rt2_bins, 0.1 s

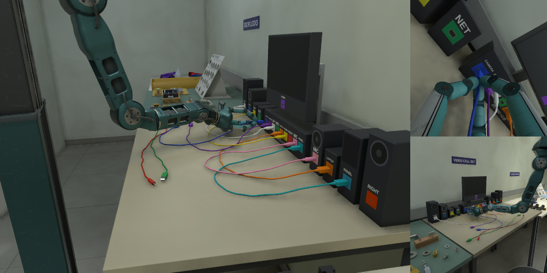R 652 73 898, 95 -27 -16, -17 -88 45, 2, tips 0 -9 153, 9 5 154, -6 4 152. Base. Camera 42 -922 1210, 36 88 -30, 92 -38 -3

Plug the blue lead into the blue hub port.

0 129 128 128 128 128 128 255 128 128 128 128 128 128 128 128 128 128 128 128
